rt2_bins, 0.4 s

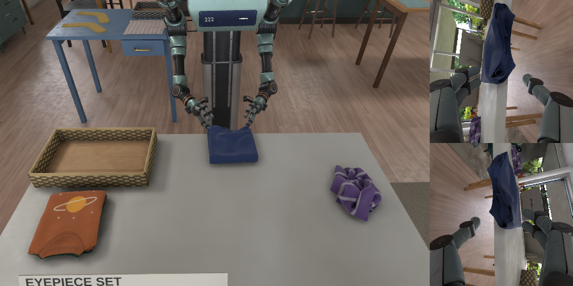R 239 -85 13, 80 55 -23, 28 -1 96, 69, tips 0 -44 146, 12 42 147, -12 43 146. L 244 91 13, 80 -55 -24, -29 0 -96, 70, tips 0 44 146, 12 -43 147, -12 -43 147. Base. Camera 1358 -145 872, -75 6 -66, 8 100 0

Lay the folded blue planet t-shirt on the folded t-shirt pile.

0 130 131 121 126 113 124 114 128 128 128 128 128 128 128 128 128 131 125 121 129 114 131 113 128 128 128 128 128 128 128 128 128 128 128 128
